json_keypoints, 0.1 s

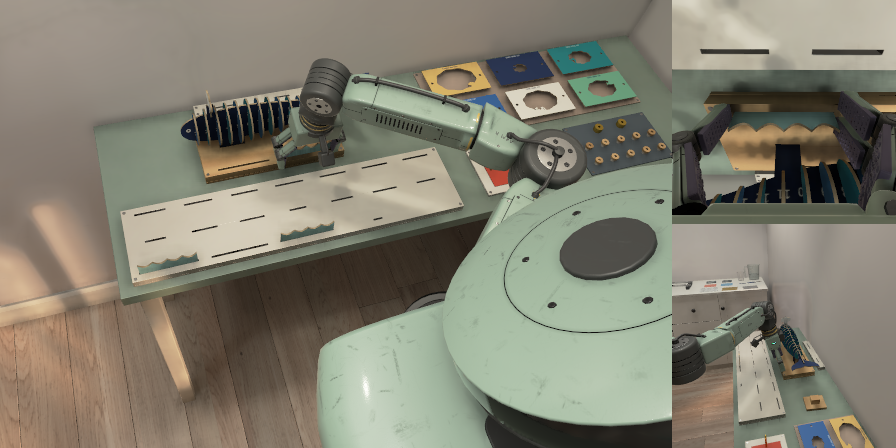R 750 0 21, 25 0 -97, 1 100 0, 99. Base. Camera 48 266 971, 47 -24 -85, -31 -94 9
{"arm": {"points": [719.9, 0.0, 137.0, 749.1, -60.0, 20.9, 750.3, 59.1, 20.7]}, "base": [0.0, 0.0, 0.000]}

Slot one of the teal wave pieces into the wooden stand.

{"arm": {"points": [719.9, 1.0, 136.1, 748.9, -64.5, 20.0, 750.2, 65.4, 19.7]}}
